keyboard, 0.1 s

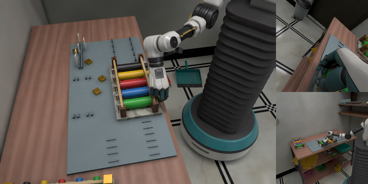R 94 748 673, 0 100 0, 18 0 -98, 14, tips 15 33 125, 24 62 126, 6 61 126, -10 40 66, -22 39 60. Base. Camera 1621, -1 73 68, 100 1 0

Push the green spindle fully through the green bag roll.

-
